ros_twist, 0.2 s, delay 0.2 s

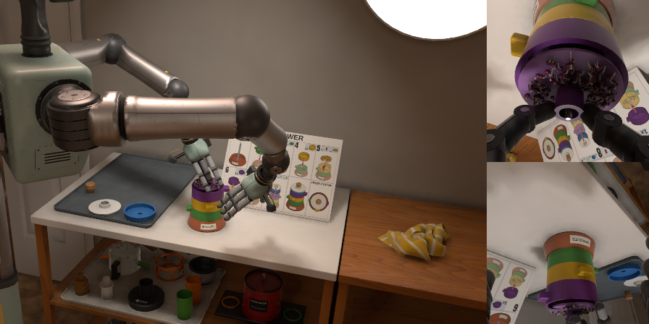R 604 -85 168, -4 54 -84, -100 -7 0, 126, tips 0 -75 145, 23 74 147, 0 74 147, -23 74 147. L 591 123 178, 38 -12 -92, 25 97 -2, 19, tips 0 20 144, 23 -80 144, 0 -17 146, -23 -80 144. Base. Camera -217 -1292 937, 51 76 -39, 84 -53 6

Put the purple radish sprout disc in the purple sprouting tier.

right_twist: {linear: {x: 0.000, y: 0.000, z: 0.000}, angular: {x: 0.00, y: 0.00, z: 0.00}}
right_gripper: {position: 0.126}
right_thumb: {thumb_x: 0.000, thumb_y: 0.000, thumb_z: 0.000}
right_index: {index_x: 0.000, index_y: 0.000, index_z: 0.000}
right_middle: {middle_x: 0.000, middle_y: 0.000, middle_z: 0.000}
right_ring: {ring_x: 0.000, ring_y: 0.000, ring_z: 0.000}
left_twist: {linear: {x: -0.002, y: 0.001, z: -0.065}, angular: {x: 0.00, y: 0.00, z: 0.00}}
left_gripper: {position: 0.004}
left_thumb: {thumb_x: 0.000, thumb_y: 0.000, thumb_z: 0.000}
left_index: {index_x: 0.000, index_y: 0.000, index_z: 0.000}
left_middle: {middle_x: 0.000, middle_y: 0.000, middle_z: 0.000}
left_ring: {ring_x: 0.000, ring_y: 0.000, ring_z: 0.000}
cmd_vel: {linear: {x: 0.000, y: 0.000}, angular: {z: 0.00}}
